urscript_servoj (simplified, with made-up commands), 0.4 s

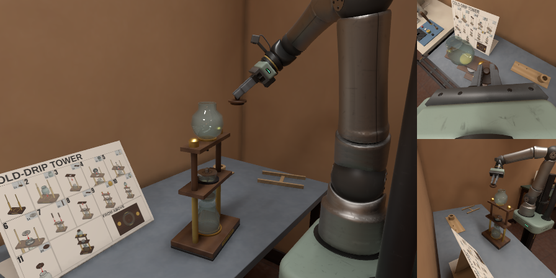R joints 84 -17 40 121 61 79 77, 420 -69 437, 56 49 -67, 65 -76 0, 15. Torso joints 455. Base. Camera -99 708 550, 61 -75 -27, -77 -63 0
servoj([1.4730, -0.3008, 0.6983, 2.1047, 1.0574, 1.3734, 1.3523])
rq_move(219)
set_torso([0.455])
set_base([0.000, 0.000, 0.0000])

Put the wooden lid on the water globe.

servoj([1.4264, -0.5116, 0.5943, 2.1078, 1.1145, 1.5779, 1.4424])
rq_move(239)
